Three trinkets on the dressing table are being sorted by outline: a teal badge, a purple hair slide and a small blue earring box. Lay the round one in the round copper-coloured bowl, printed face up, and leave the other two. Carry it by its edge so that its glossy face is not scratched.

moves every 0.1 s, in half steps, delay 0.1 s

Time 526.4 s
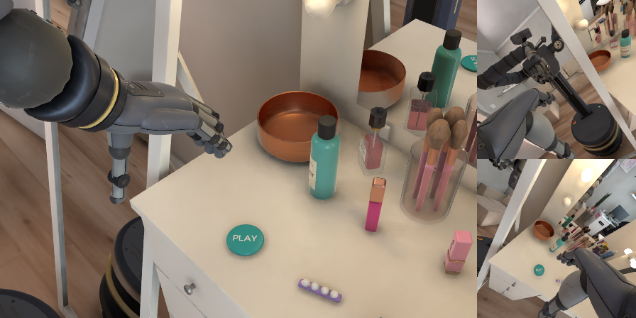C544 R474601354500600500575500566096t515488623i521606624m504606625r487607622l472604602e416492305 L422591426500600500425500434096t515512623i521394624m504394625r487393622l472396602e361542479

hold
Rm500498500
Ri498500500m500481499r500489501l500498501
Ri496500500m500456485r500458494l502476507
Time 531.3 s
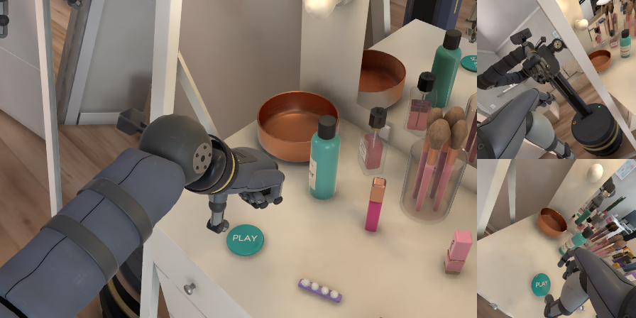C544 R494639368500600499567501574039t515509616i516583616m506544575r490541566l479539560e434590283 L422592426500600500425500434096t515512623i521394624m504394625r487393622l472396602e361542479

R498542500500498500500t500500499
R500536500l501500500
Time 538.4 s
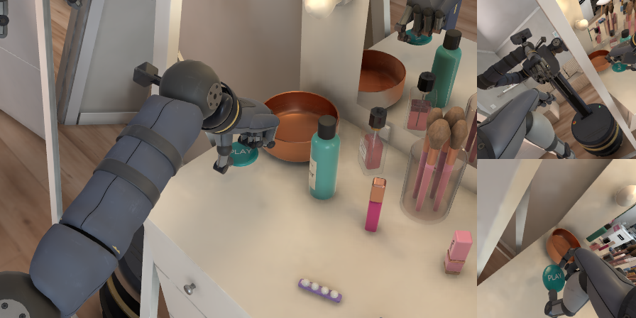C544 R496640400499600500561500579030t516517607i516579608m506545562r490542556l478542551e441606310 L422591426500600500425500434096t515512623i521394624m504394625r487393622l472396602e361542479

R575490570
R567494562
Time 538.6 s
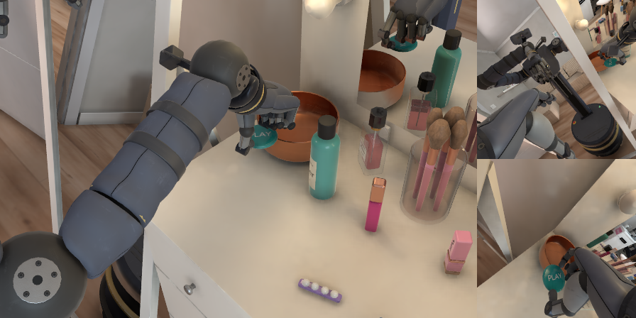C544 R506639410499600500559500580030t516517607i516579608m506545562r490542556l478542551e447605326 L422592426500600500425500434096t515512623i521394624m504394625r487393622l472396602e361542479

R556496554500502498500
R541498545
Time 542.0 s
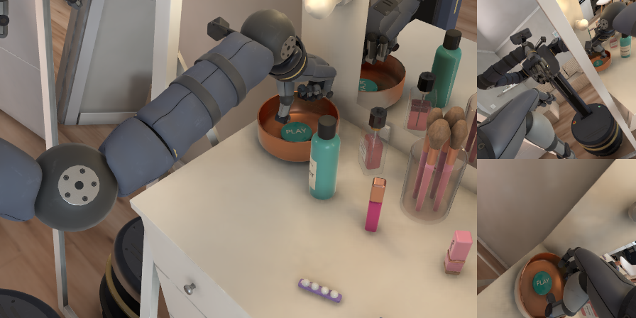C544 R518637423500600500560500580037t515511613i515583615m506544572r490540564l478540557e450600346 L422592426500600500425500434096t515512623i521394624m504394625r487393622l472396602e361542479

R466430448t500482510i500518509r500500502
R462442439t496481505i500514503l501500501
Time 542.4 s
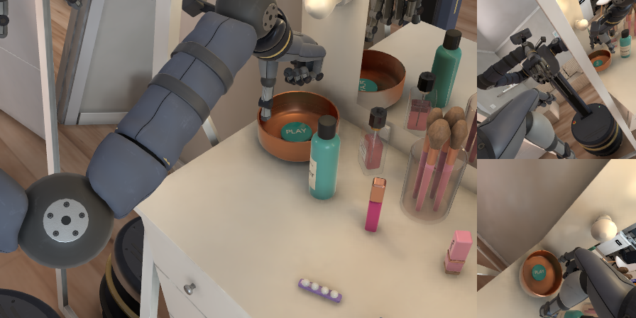C544 R511623412501600500560499580067t513492624i515603625m506544574r490540566l478540559e451599334 L422592426500600500425500434096t515512623i521394624m504394625r487393622l472396602e361542479

R472470459
R479478470
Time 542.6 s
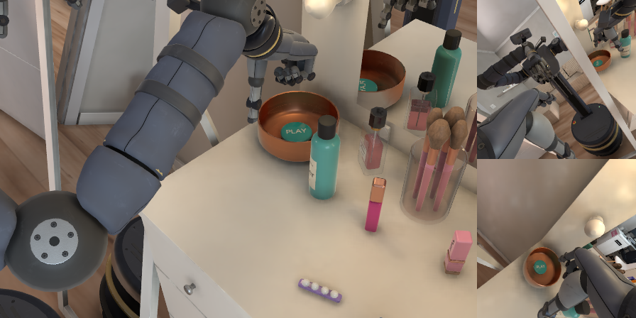C544 R507619407501600500560500580070t516488623i515604624m506544574r490540566l479539559e451598327 L422592426500600500425500434096t515512623i521394624m504394625r487393622l472396602e361542479

R485484479500498502500
R494492489
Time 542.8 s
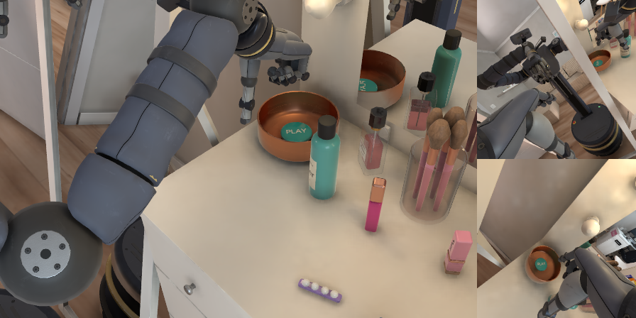C544 R505616404500600500560500580071t515488623i515604624m506544574r490540566l479539559e451598323 L422592426500600500425500434096t515512623i521394624m504394625r487393622l472396602e361542479

hold
hold
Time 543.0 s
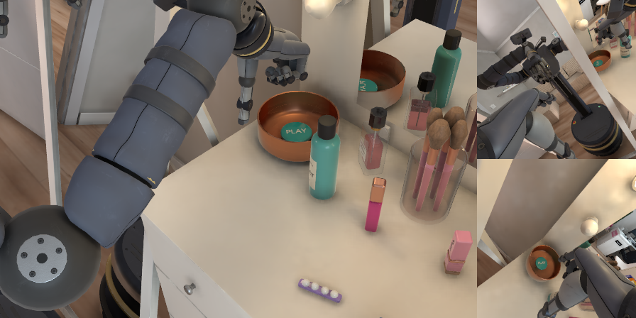C544 R505616403500600500559500581071t515488623i515604624m506544574r490540566l479539559e451597322 L422592426500600500425500434096t515512623i521394624m504394625r487393622l472396602e361542479

hold
hold
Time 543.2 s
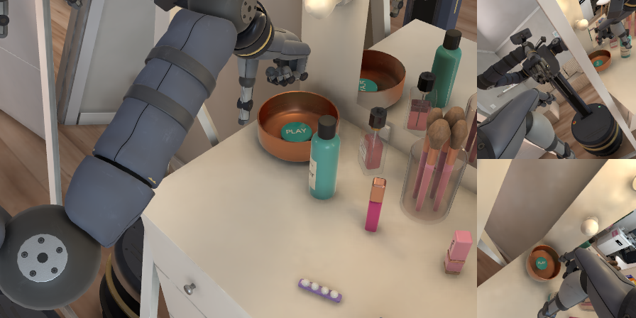C544 R505616403500600500559500581071t515488623i515604624m506544574r490540566l479539559e451597322 L422592426500600500425500434096t515512623i521394624m504394625r487393622l472396602e361542479

hold
hold
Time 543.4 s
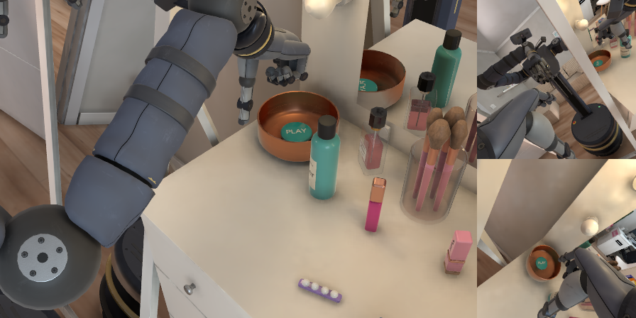C544 R505616403500600500559500581071t515488623i515604624m506544574r490540566l479539559e451597322 L422592426500600500425500434096t515512623i521394624m504394625r487393622l472396602e361542479

hold
hold
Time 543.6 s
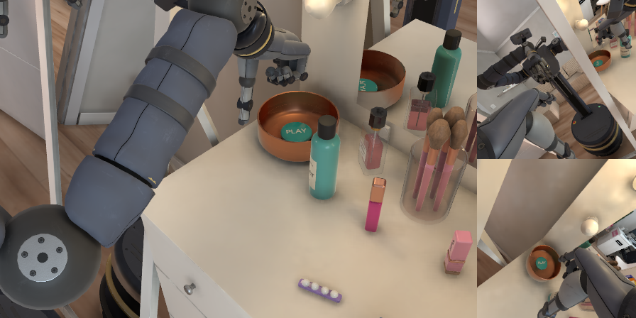C544 R505616403500600500559500581071t515488623i515604624m506544574r490540566l479539559e451597322 L422592426500600500425500434096t515512623i521394624m504394625r487393622l472396602e361542479

hold
hold
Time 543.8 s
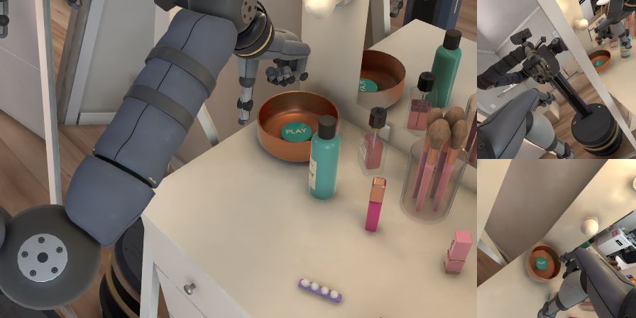C544 R505616403500600500559500581071t515488623i515604624m506544574r490540566l479539559e451597322 L422592426500600500425500434096t515512623i521394624m504394625r487393622l472396602e361542479

done
